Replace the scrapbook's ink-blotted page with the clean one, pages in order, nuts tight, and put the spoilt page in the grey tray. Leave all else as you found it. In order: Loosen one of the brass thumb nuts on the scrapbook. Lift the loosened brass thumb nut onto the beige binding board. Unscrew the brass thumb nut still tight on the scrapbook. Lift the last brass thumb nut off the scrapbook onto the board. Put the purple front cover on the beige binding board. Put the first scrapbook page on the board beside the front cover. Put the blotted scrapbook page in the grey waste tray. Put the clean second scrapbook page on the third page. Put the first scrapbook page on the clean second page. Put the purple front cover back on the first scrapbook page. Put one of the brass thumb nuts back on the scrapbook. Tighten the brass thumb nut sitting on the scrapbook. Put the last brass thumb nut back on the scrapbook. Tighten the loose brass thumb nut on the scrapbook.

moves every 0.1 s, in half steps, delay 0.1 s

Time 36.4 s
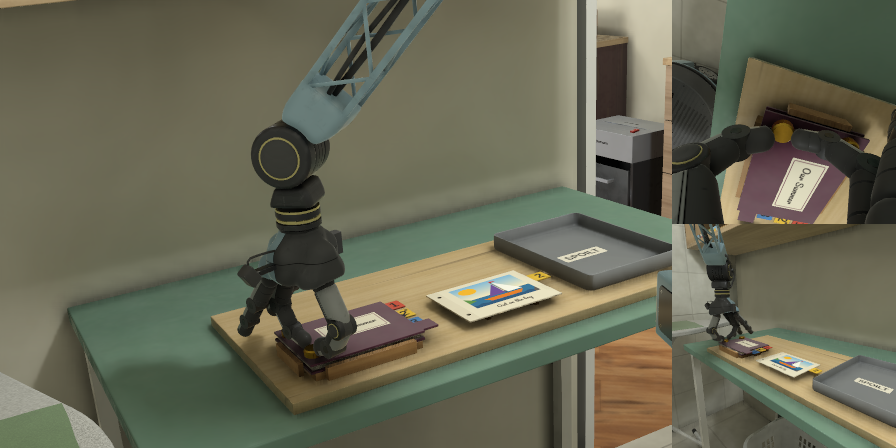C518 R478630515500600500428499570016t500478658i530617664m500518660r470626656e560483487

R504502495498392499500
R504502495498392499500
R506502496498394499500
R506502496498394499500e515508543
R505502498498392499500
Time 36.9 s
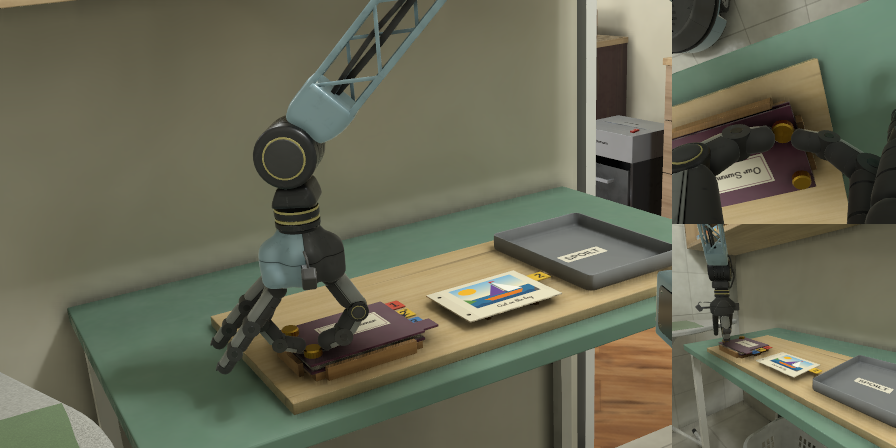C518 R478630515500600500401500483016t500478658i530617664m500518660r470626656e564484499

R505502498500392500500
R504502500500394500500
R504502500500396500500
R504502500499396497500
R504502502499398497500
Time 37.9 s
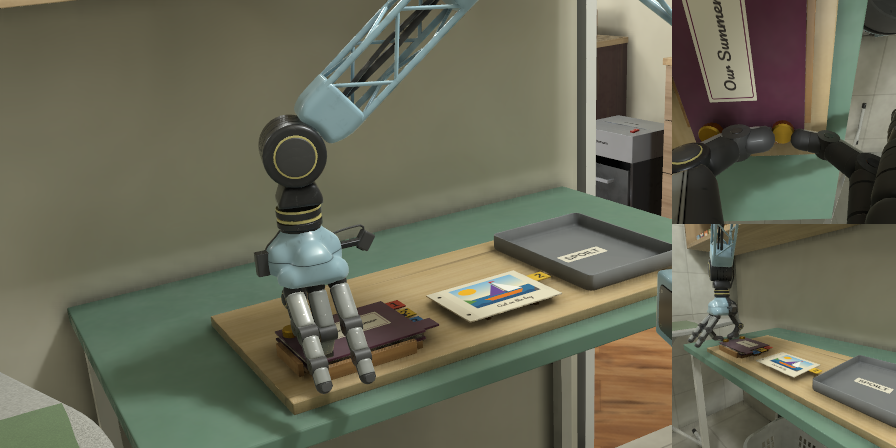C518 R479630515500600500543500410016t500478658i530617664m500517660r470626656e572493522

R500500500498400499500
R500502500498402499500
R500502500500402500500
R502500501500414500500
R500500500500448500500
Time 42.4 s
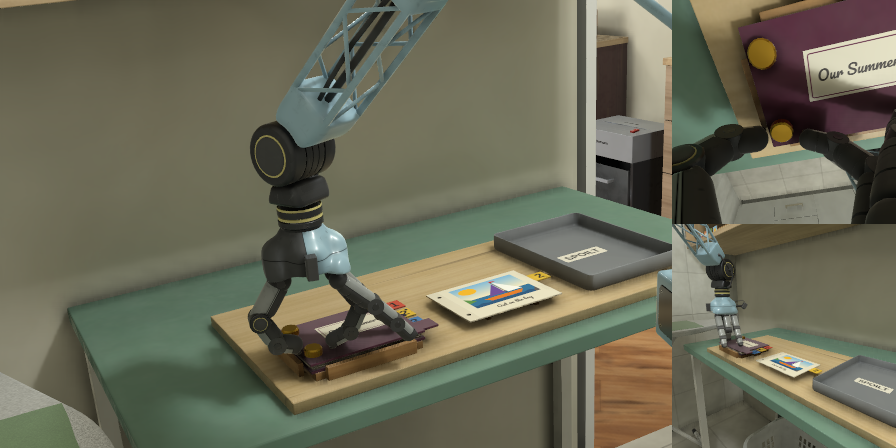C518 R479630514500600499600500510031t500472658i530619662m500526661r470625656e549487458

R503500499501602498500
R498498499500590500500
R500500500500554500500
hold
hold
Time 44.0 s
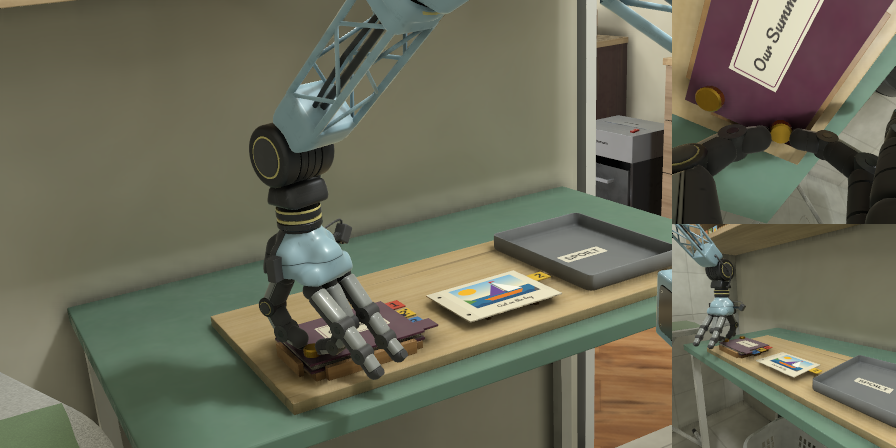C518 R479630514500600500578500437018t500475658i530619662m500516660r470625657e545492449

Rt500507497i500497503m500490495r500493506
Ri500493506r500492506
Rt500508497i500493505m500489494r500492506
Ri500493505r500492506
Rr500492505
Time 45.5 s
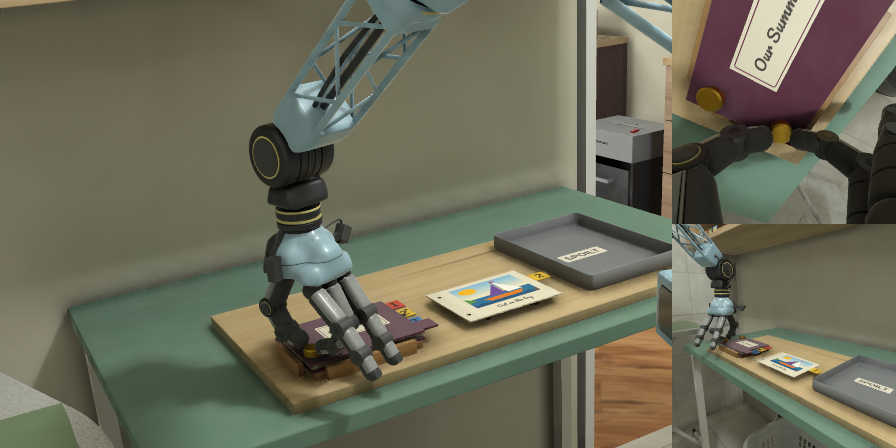C518 R478630514500600500577500437017t500476658i530611668m500516660r470623659e545492449

hold
R502500501500460500500
R502500501500420500500
R501500503500398500500
R501500503500396500500
R501500503498396499500
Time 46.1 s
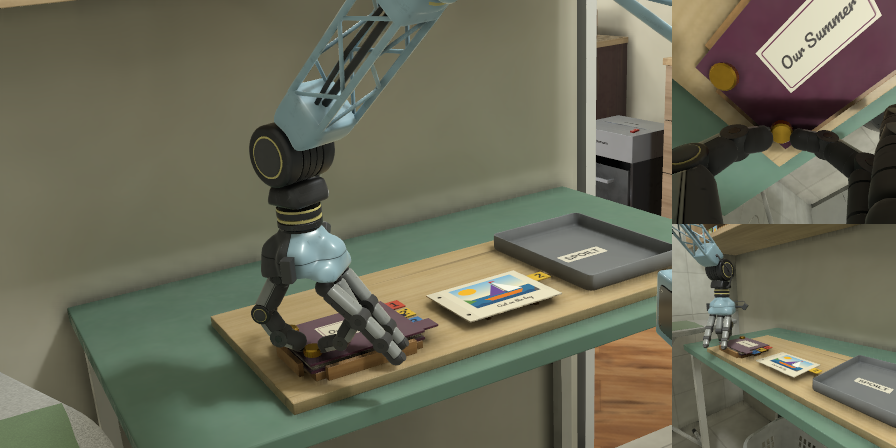C518 R479630514500600500597500476017t500476658i530612667m500516660r470624657e547489454

R501500503498396499500
R501500503498398499500
R499500502499396502500
R499500502499394502500
R499500502499394502500
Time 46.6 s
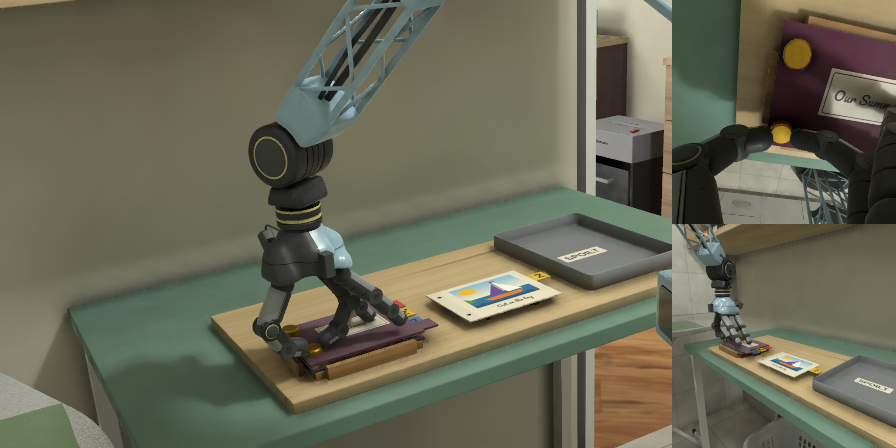C518 R479630515500600500578500562017t500477658i530612667m500516661r470624657e552485466

R497500501498394499500
R497500501498394499500
R497500501498392499500e513498540
R498500499500392500500
R498502499500394500500
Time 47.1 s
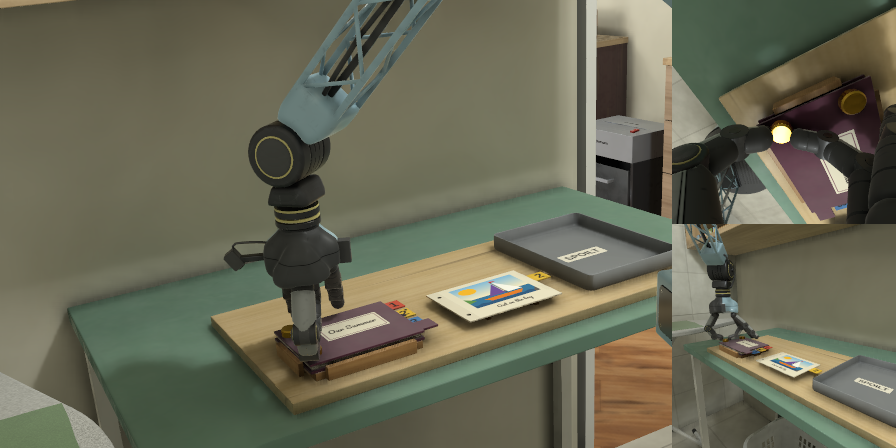C518 R478630515500600500496500600017t500477658i530612667m500516661r470624657e556483478

R498502499497394501500
R499500497497394501500
R499500497497392501500
R500500496500392500500
R499502497500394500500
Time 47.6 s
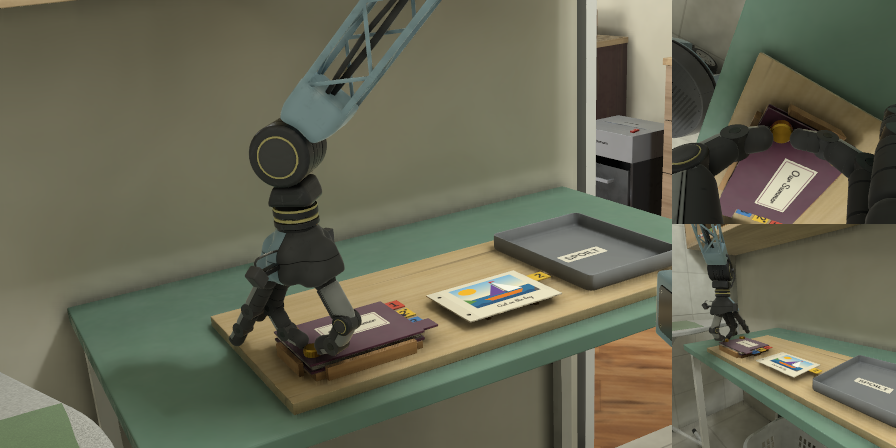C518 R478630515500600500416500555017t500477658i530612667m500516661r470624657e560483490

R500500496498394499500
R502500496498394499500
R502500496498394499500
R502500496497394501500
R503500497497392501500
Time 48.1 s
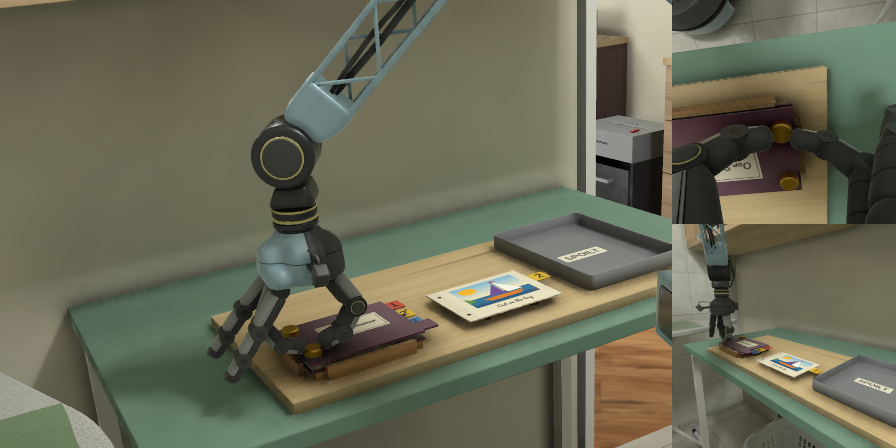C518 R478630514500600501406500465017t500477659i530612667m500516661r470624657e564485501

R503500497500394500500
R503500497500396500500
R503500499498398499500
R504500500498398499500
R504500500498398499500
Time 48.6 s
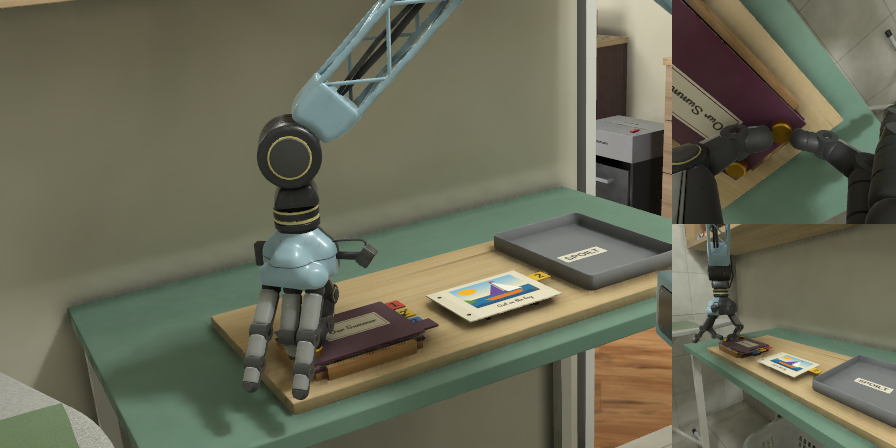C518 R478630514500600500472500404016t500476659i530612667m500516661r470624657e569488513

R504500500500396500500
R504500502500396500500
R504500502499398502500
R503500503498400499500
R501500503498402499500
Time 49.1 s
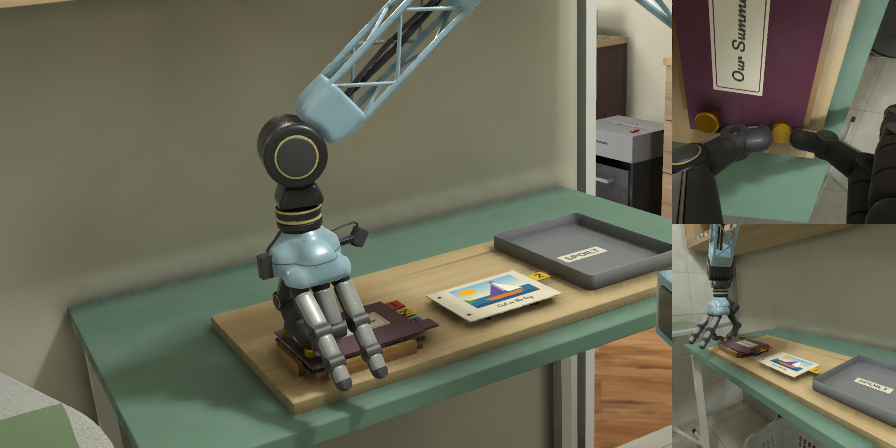C518 R479630514500600501559500419016t500476659i530612667m500516661r470624657e573494525

R501500503498402499500
R501500503499402502500
R501500503500414500500
R500496500500448500500
R501494498
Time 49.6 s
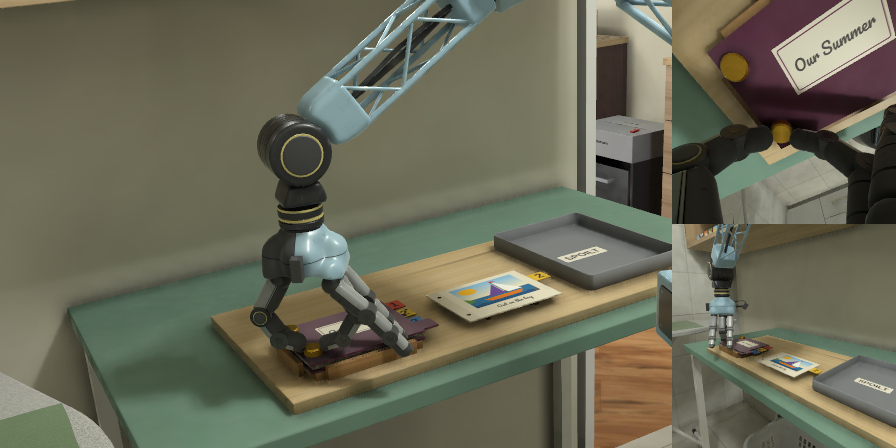C518 R479630515500600500600500490016t500476659i530612667m500516661r470624657e577501535

hold
R500496500
hold
hold
R501490498
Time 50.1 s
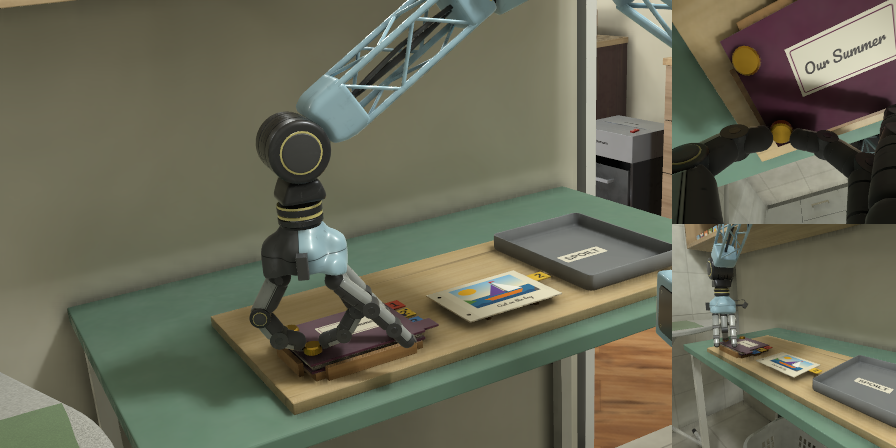C518 R479629515500600500600500498016t500476659i530612667m500516661r470624657e577502536

R501482498
R502482501
R502492501
hold
hold
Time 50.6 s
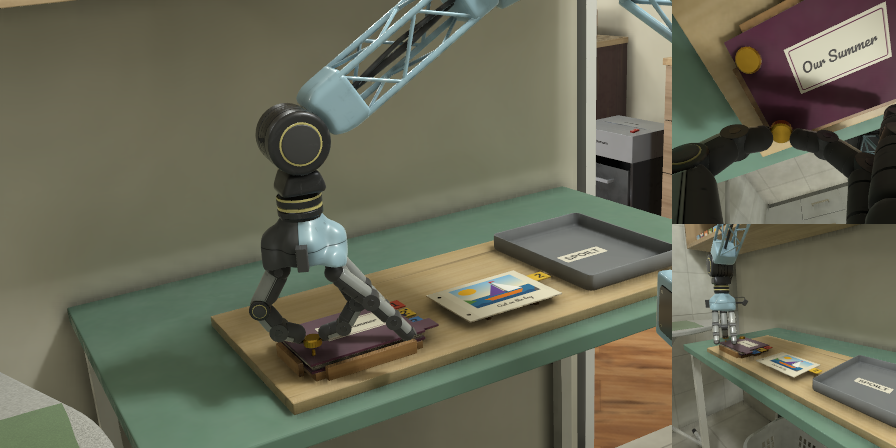C518 R479626515500600500600500498016t500476659i530612667m500516661r470624657e578500535

hold
R505490513500518500500
R514482530500542500500
R524484551500572500500
R531496565500592500500
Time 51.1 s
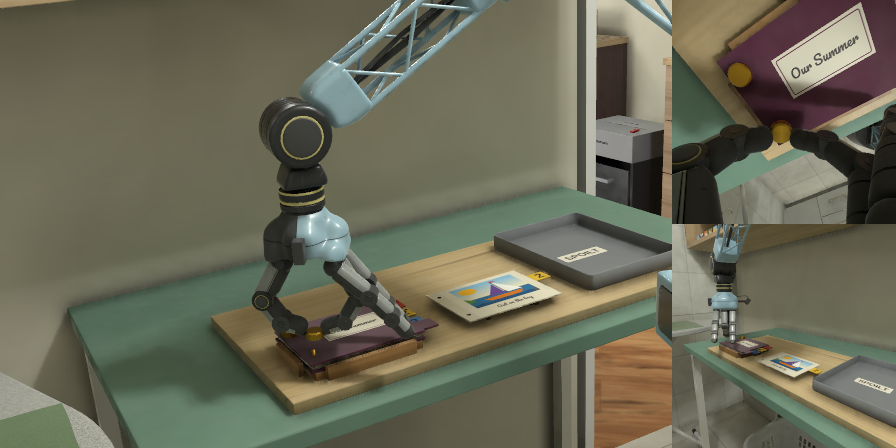C518 R481624518500600500598500479016t500476659i530612667m500516661r470624657e579498535

R533502572500604500500
R534500573500608500500
R534500573502608501500
R534502575501608498500
R534502573501606498500
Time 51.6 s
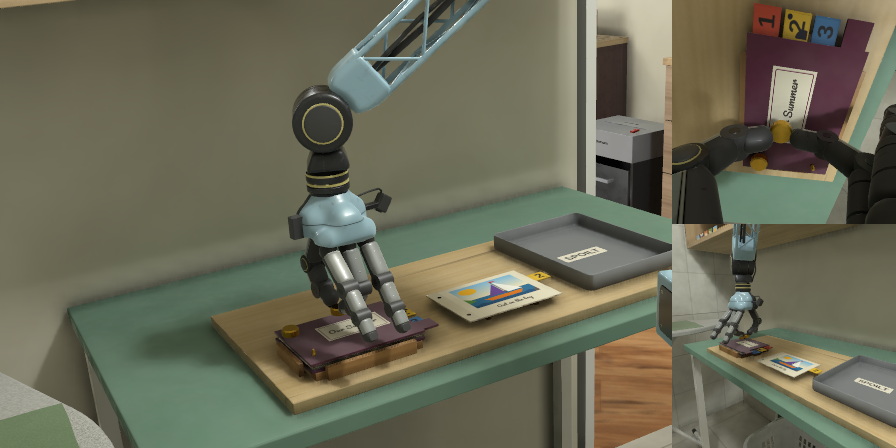C518 R489625536500600500543500410016t500476659i530612667m500516661r470624657e585491531

R534502573501606498500
R534502573503606499500
R533500572503606499500
R533502572502608501500
R534500573502608501500
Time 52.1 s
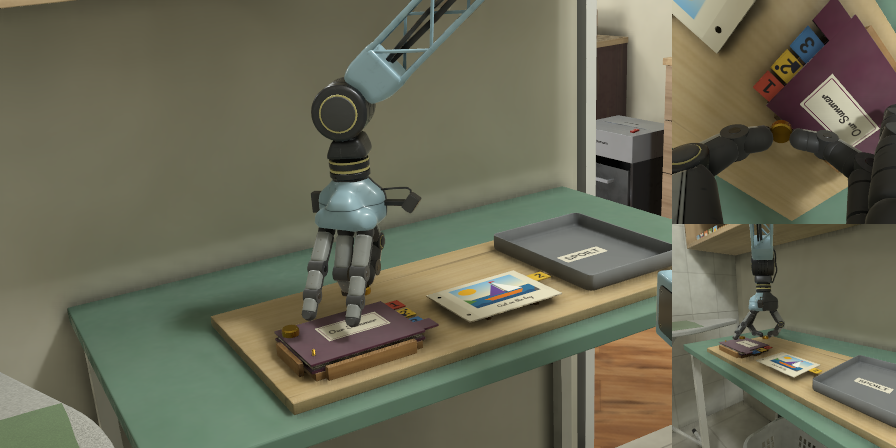C518 R498625555500600500452500412016t500476659i530612667m500516661r470624657e586487528

R536500576502608501500
R534500575501606498500
R533502572501606498500
R533504572500606500500
R534502573502608501500
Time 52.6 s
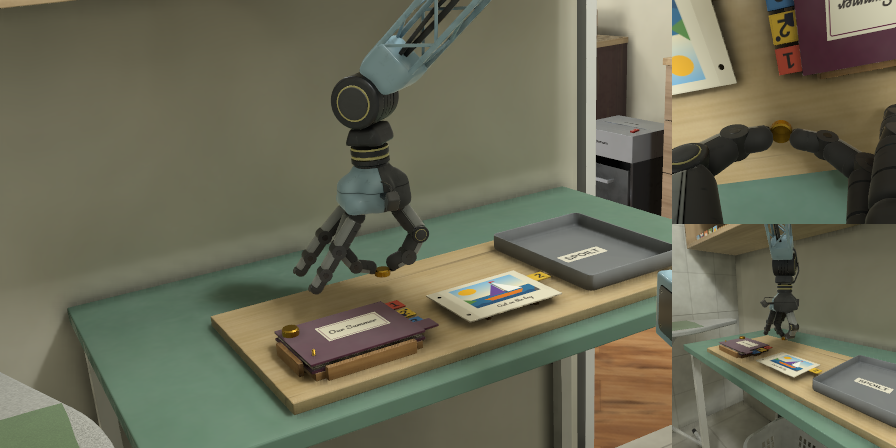C518 R506626574501600500401500488016t500476659i530612667m500516661r470624657e584486526

R534502573503608499500
R533502572503606499500
R533504570503604499500
R531510561502596501500
R524520547500582500500
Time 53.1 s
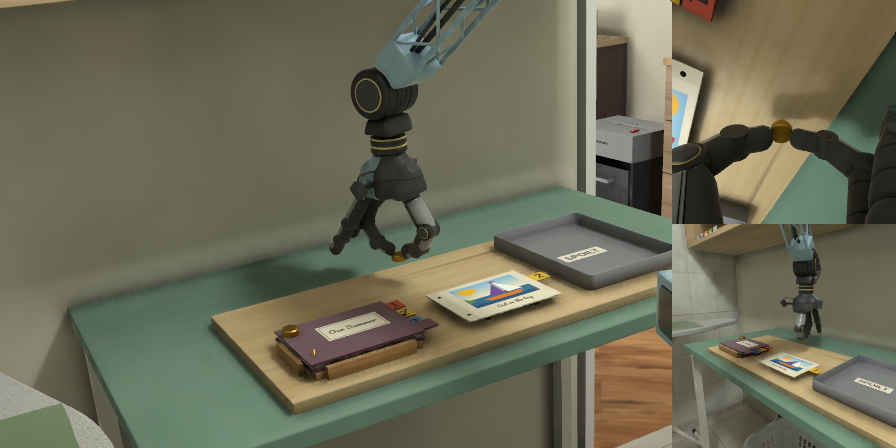C518 R514626592500600500432500573016t500476659i530612667m500516661r470624657e581488526

R513536531500550500500
R507548518
R504546506502502501500
R503532503
hold
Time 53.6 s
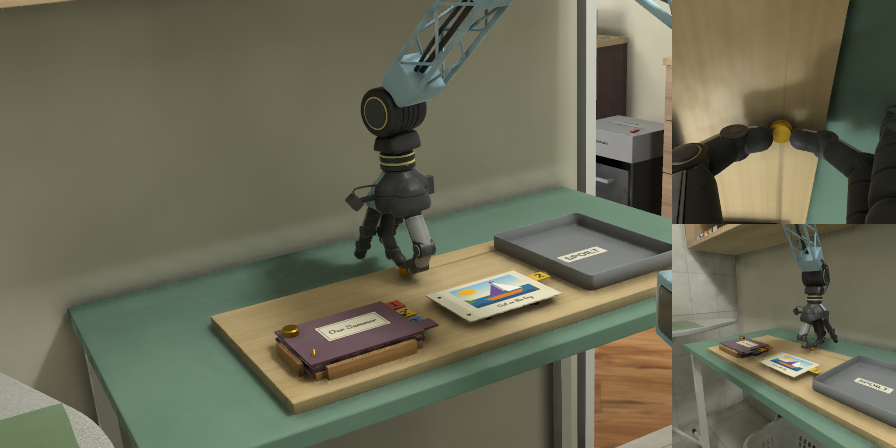C518 R517636598500600500457500590016t500476659i530612667m500516661r470624657e577495529

R500506500
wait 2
Rt500504498i500501499m500494497r500501499
Rt500501500i500501500m500499500r500499500
Rt500499500i500501500m500501500r500499500
Rr500500501
Rt500498500m500502500r500501500
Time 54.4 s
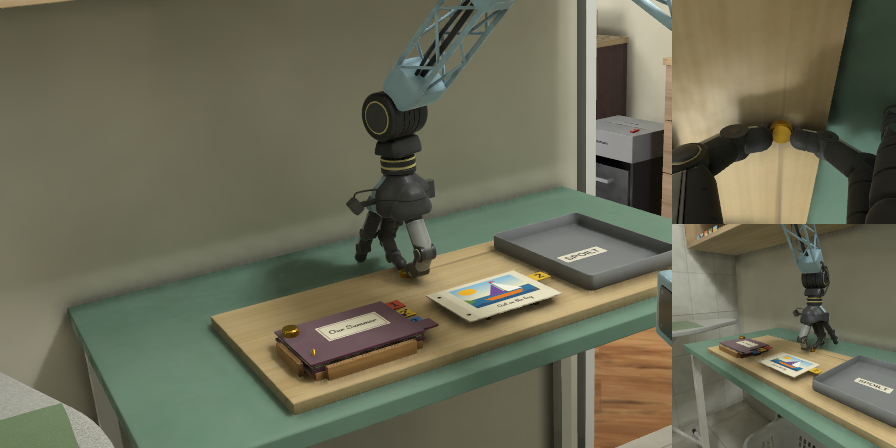C518 R517637598500600500457500590017t500476659i530612668m500516661r470623658e576496529

R501500498500502500500t500498500i500499501m500502500
Rt500495500m500504500
R500498500500500500500t500497500m500504500
Rt500499500i500503498m500504500
Rt500502500i500508494
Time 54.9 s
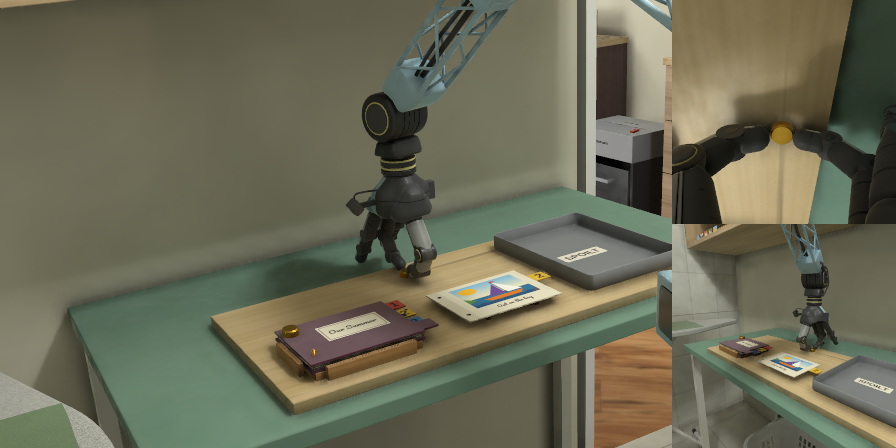C518 R517637598500600500457500590025t500472658i530612668m500520660r470624657e576496529

Rt500503500
Ri500506495r500500499
Ri500505495
Ri500505496r500501499
hold
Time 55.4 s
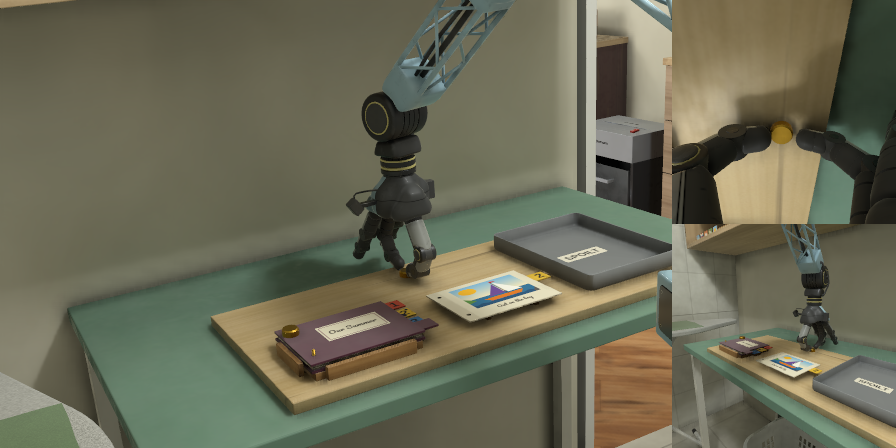C518 R517637598500600500457500590025t500475658i530618663m500523660r470623658e576496529

R500496500t500499500i500508493m500502500
R499472497t500495500i500505496m500505500
R496448494500504500500
R486438481500520500500
R477448467500540500500
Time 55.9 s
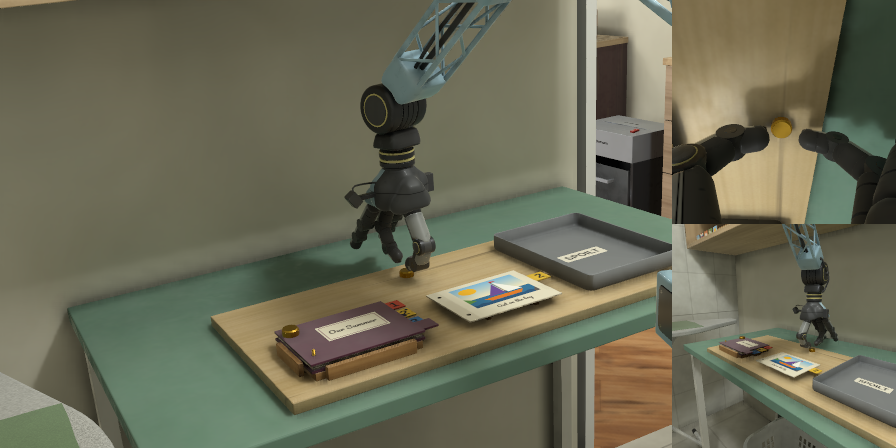C518 R517632598500600500458500591031t500472658i530624658m500526660r470625657e577493528

R463468448500562500500
R455484438500578500500
R449494431499586497500
R449498431499588497500
R448500428500588500500
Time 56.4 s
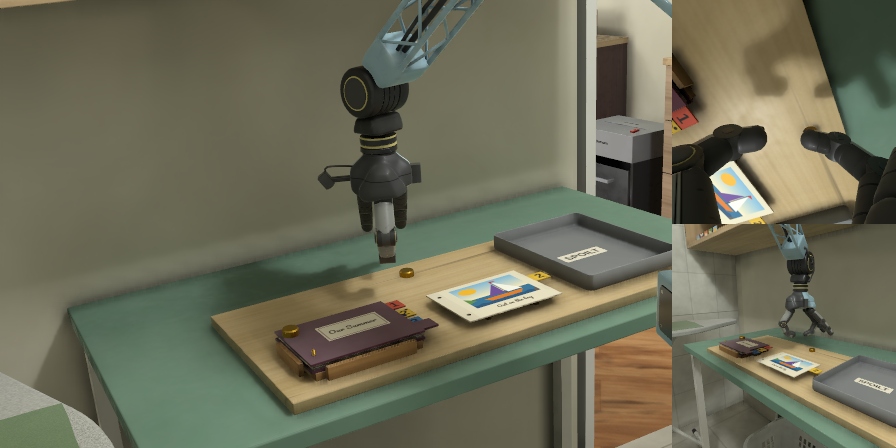C518 R507625585500600500511500599034t500470658i530624657m500527661r470625657e570488514

R448502428502588501500
R448502428500588500500
R448502428501588498500
R449500431501586498500
R449500431500584500500
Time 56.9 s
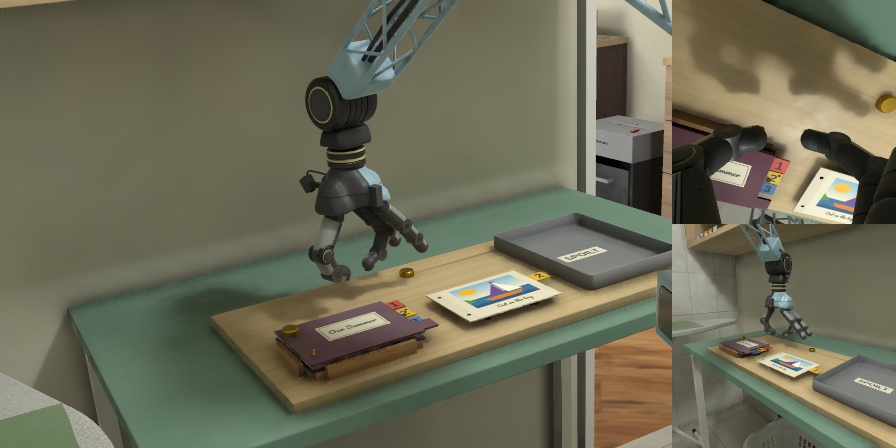C518 R494625567500600500578500563034t500470658i530624657m500527661r470625657e558489497

R449500431500584500500e457514426
R451500432500586500500
R449502431503584499500
R451502432503584499500
R451500432500584500500
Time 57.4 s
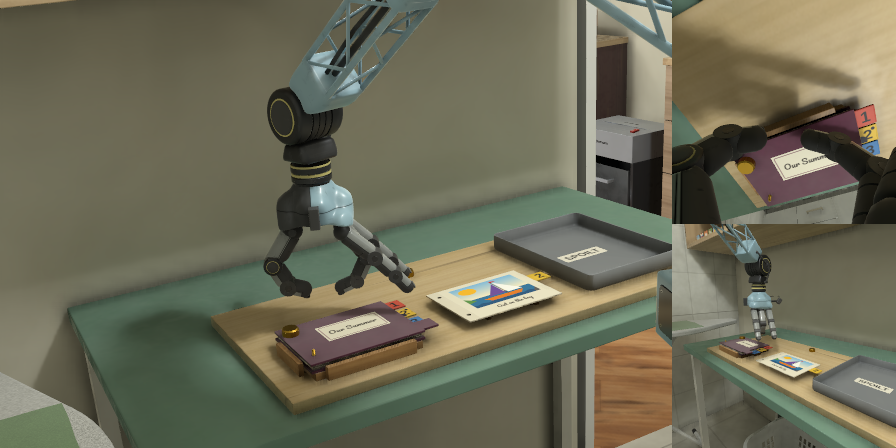C518 R481625549500600500600500493034t500470658i530624657m500527661r470625657e547492478

R452500434500580500500
R458500445500570500500e470530431
R468500456500554500500e467536428
R482502475500530500500e479528452
R494500493e491512481
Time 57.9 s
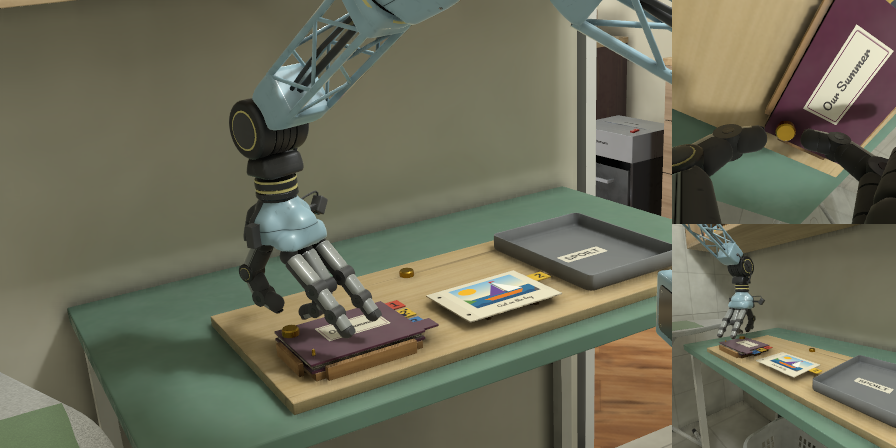C518 R470625534500600500575500434034t500470658i530624657m500527661r470625657e539499460

hold
hold
R502512494t500501500m500499500
R504520491e491514485
R504524491e487520479
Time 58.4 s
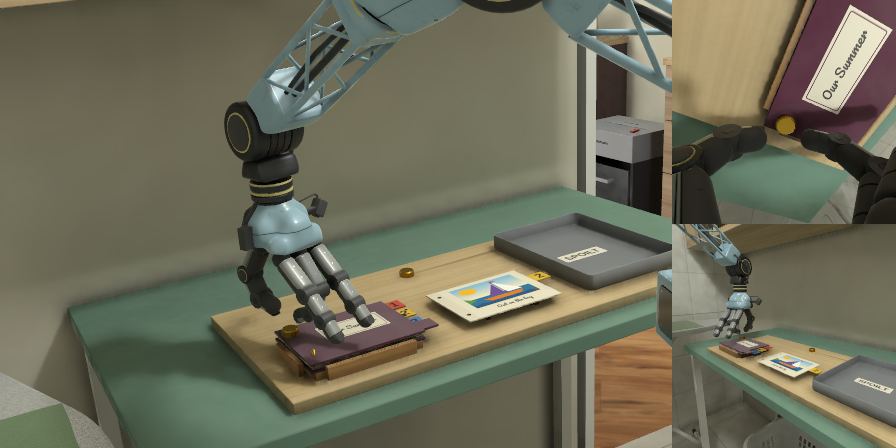C518 R469626533500600500572500431034t500470658i530624657m500527661r470625657e538501458

R502520494t500501500e488520482
R502512501
hold
hold
hold
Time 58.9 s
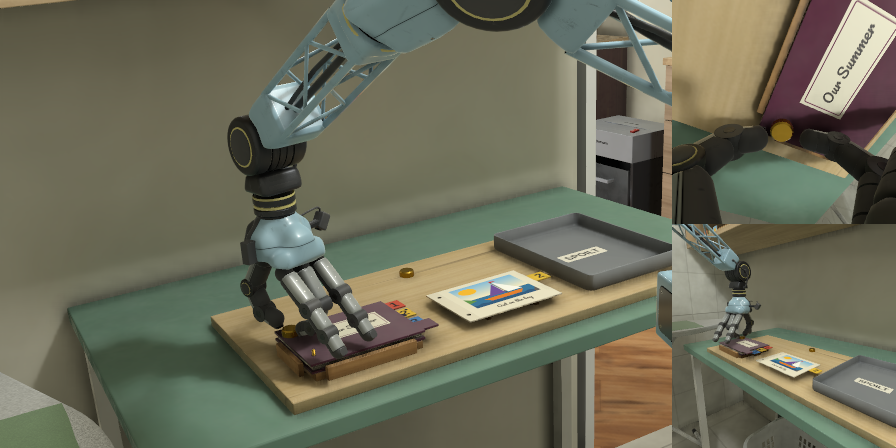C518 R470630532500600500573500431032t500472658i530624657m500527660r470625657e536505455

R502500501t500503500m500496500
R502502501t500505500m500495500
Rm500495500
Rt500504500m500495500
R501500498m500495500
Rt500503500m500495500
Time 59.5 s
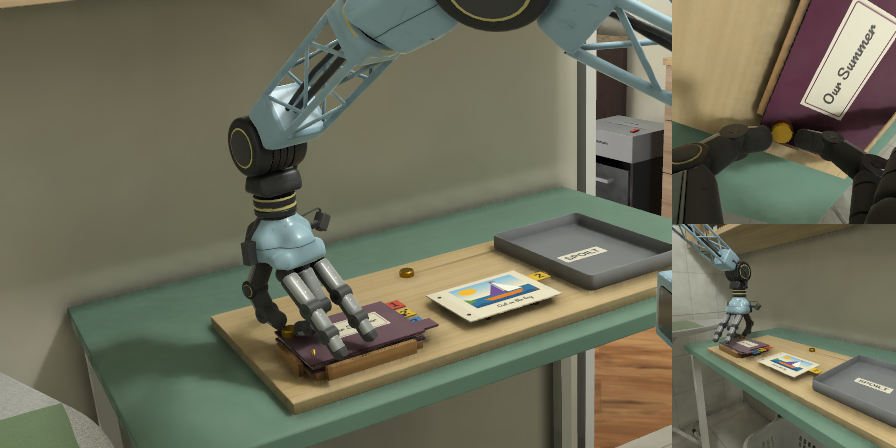C518 R470630532500600500573500431021t500476658i530624657m500520660r470625657e536505455

Rt500504499m500495499
Rt500499499m500495499
Rt500500499m500499500
Rt500505497i500497502m500492496r500497503
Rt500509496i500494505m500488493r500493506
Rt500508496i500493506r500493506
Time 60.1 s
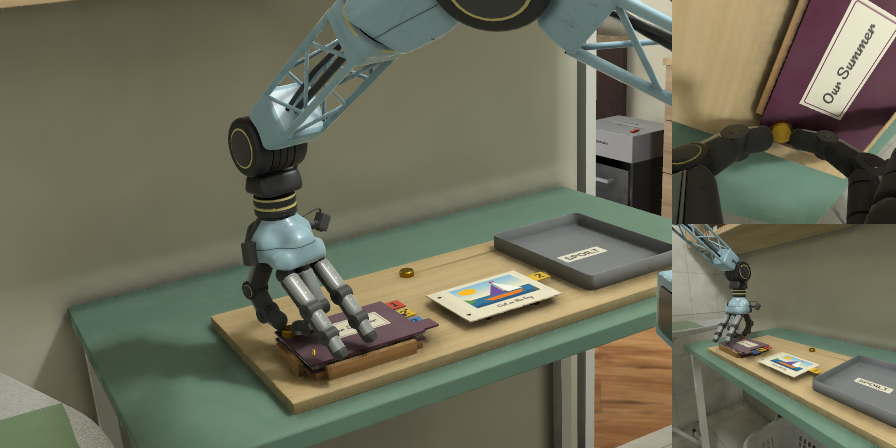C518 R470630532500600500573500431016t500477658i530622659m500516660r470624658e536505455

Rt500509496i500492506m500487493r500492506
R502500501t500510495i500492506m500486492r500492506
Ri500493505m500485492r500492506
Rt500511495i500492505m500484492r500492505
Ri500509493m500484491r500509493
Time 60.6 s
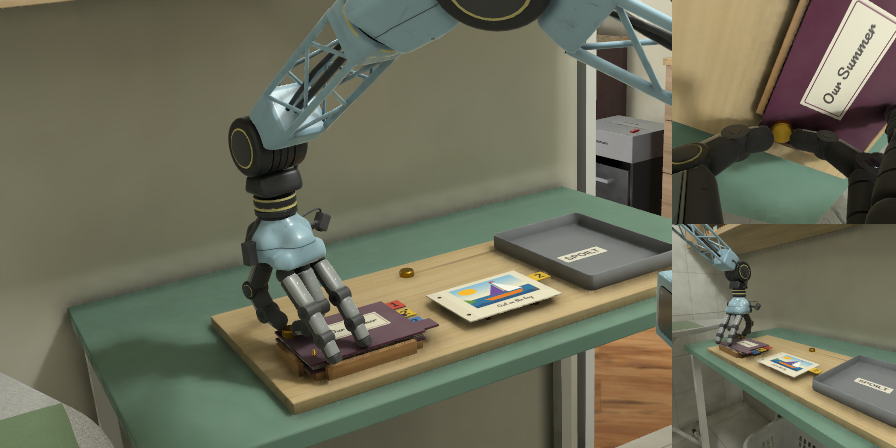C518 R470630532500600500573500431015t500477658i530611667m500516660r470611668e536505455

Ri500512491r500512491
Ri500512491r500512491
Ri500511490r500508493
Ri500506495
Ri500503497
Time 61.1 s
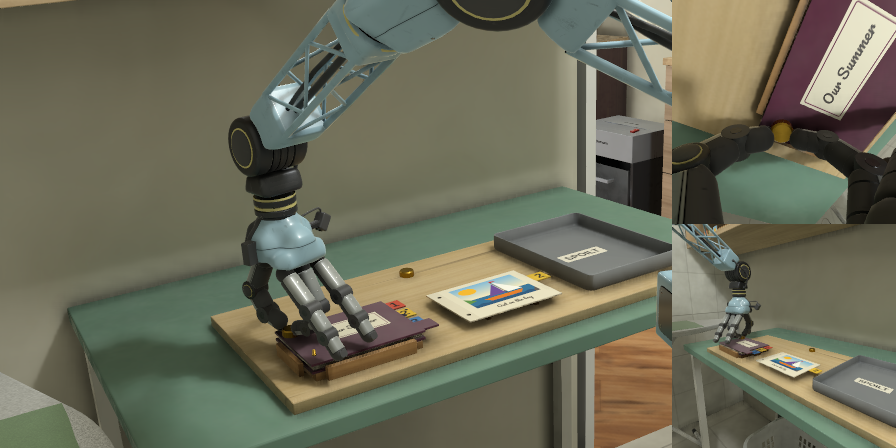C518 R470630532500600500573500431015t500478658i530625656m500516661r470624658e536505455

hold
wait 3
R500502500500462500500
R500502500500424500500
R500502500500402500500
R500502500498400499500
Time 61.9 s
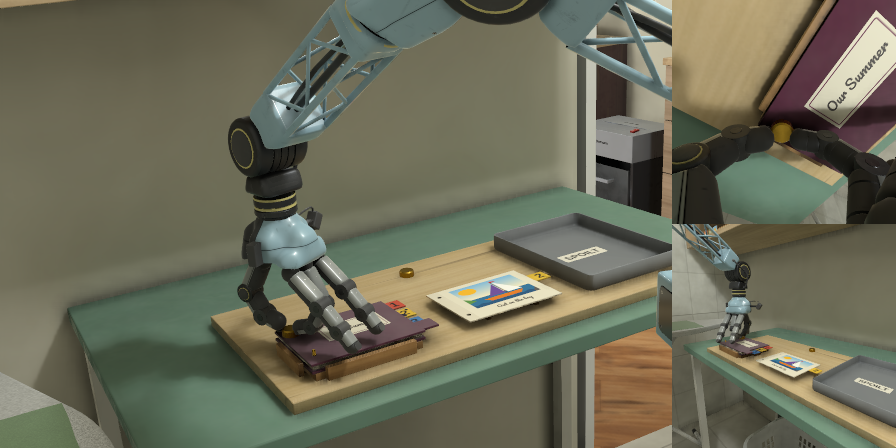C518 R470630532500600500587500451015t500478658i530627655m500516661r470626656e537503457

R500502500498400499500e515480537
R500502500497398501500
R499502497499396502500
R499502497499396502500
R499502497500396500500
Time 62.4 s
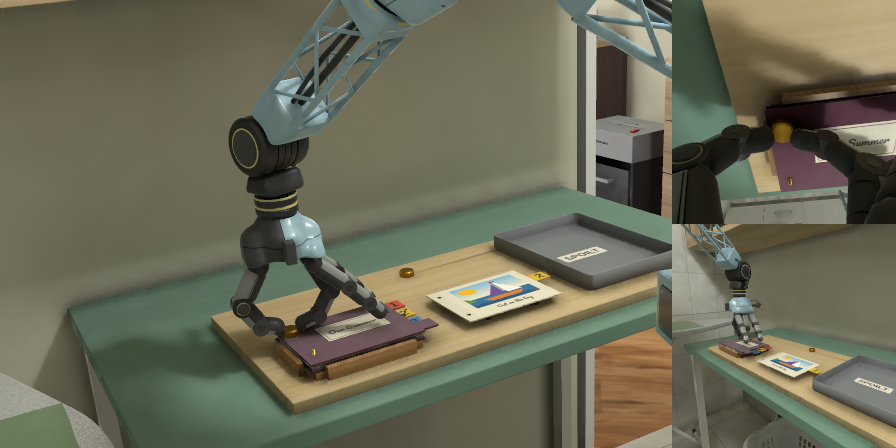C518 R470630532500600500593500536015t500478658i530627655m500516661r470626656e542497467

R499502497498396499500
R500502496498396499500e517490537
R500502496498396499500
R500502496500396500500
R500502496497396501500
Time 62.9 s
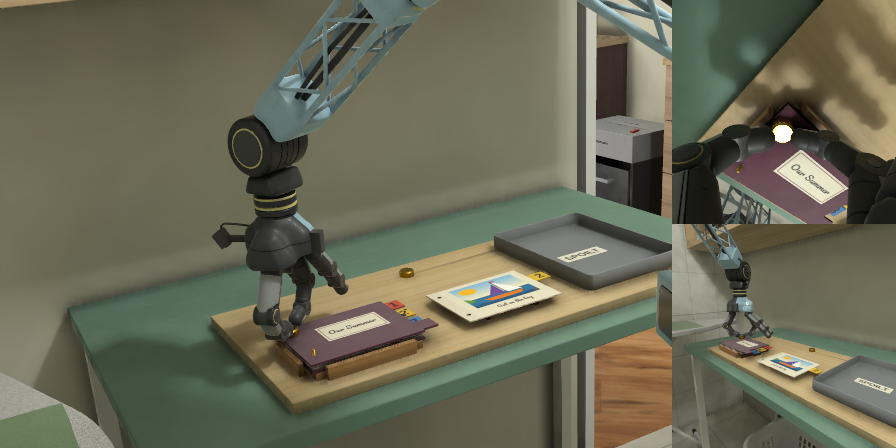C518 R470630533500600500530500595015t500479658i530627655m500517661r470626656e546494477

R500502494497396501500
R500502494497396501500
R500502494498396499500
R500502494498396499500
R500502494498396499500
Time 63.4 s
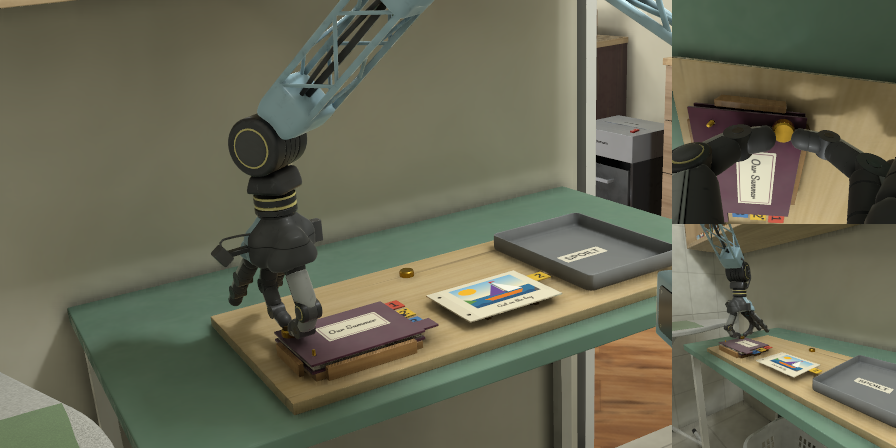C518 R470630533500600500443500582015t500479658i530627655m500518661r470626656e551492488

R503502493497396501500e519498538
R503502493497396501500
R503502493498396499500
R502502494498396499500
R502502496498396499500
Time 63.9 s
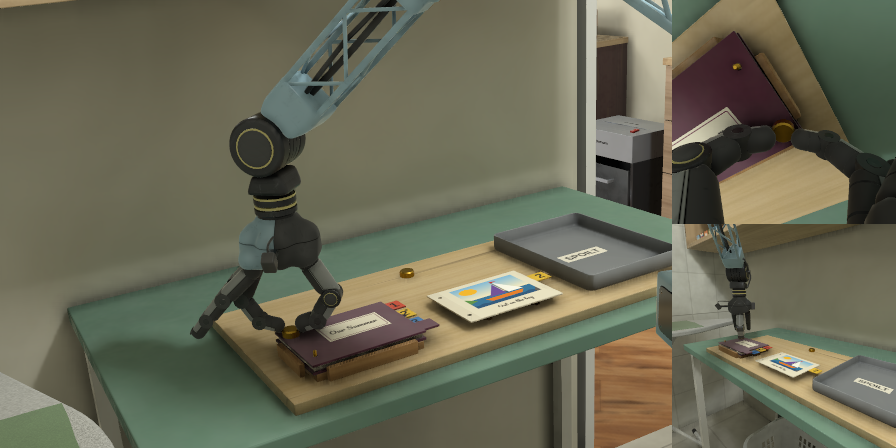C518 R470630532500600500400500507015t500479659i530627655m500518661r470626656e556491498

R503502497498396499500
R503502497498396499500
R503502497498396499500
R503502497498396499500
R503502499500396500500
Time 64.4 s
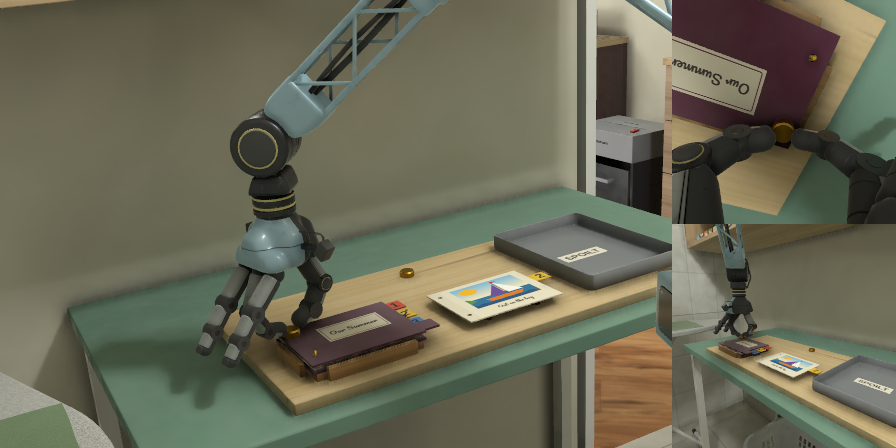C518 R470630532500600500433500425015t500479659i530627655m500517661r470626656e561493509

R503502499500396500500
R503502499498396499500
R502502501498396499500e515518541
R502502501498396499500
R502502501500396500500
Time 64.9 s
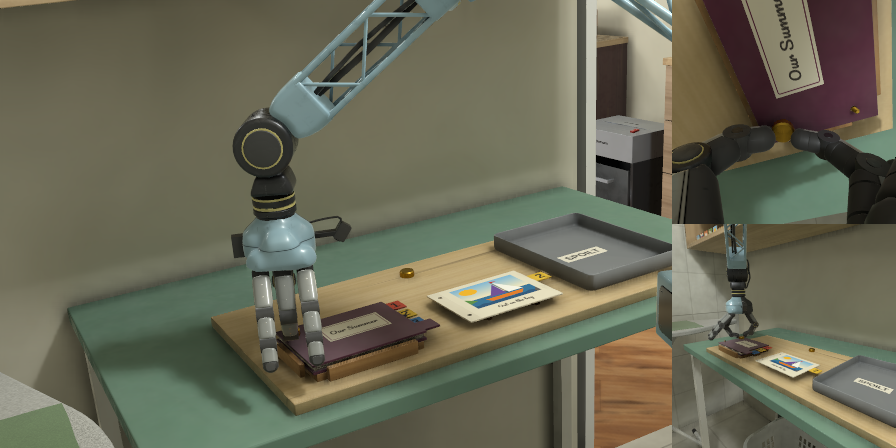C518 R470630532500600500518500402015t500479659i530627655m500517661r470626656e565497520

R501502503498398499500
R499502502497400501500
R499502502498402499500
R500502500500402500500
R500502500500412500500
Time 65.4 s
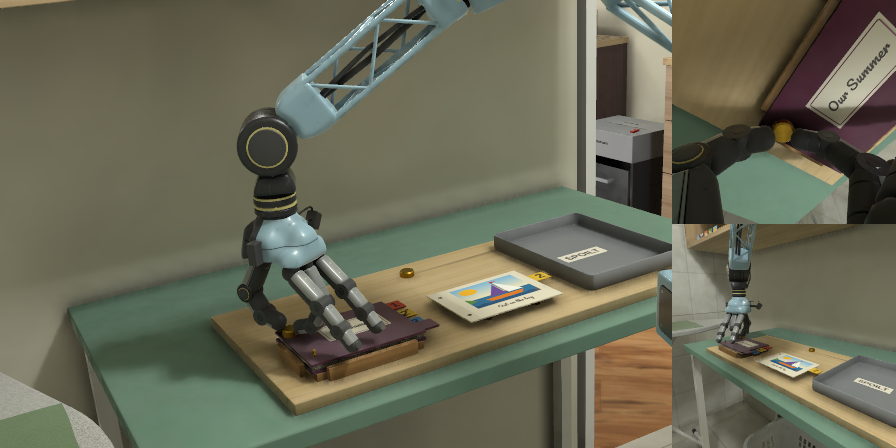C518 R470630532500600500588500452015t500479658i530627655m500517661r470626656e570502530

R498502499499446502500
hold
hold
Rt500509495m500484492
R498500499500508500500t500504498m500493497
